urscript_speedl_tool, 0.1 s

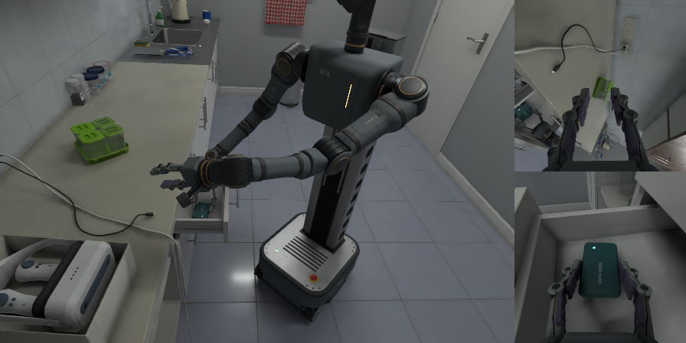R -179 924 948, -13 57 -81, -99 -1 16, 61. L -215 504 621, -85 40 35, -43 -90 -1, 36. Camera 1537, 4 60 80, 100 -6 0

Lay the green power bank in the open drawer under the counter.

speedl(in_tool([0.004, 0.008, 0.003, 0.00, 0.00, 0.00]), a=5) # right
rq_move(131) # right
speedl(in_tool([0.000, 0.000, 0.000, 0.00, 0.00, 0.00]), a=5) # left
rq_move(169) # left
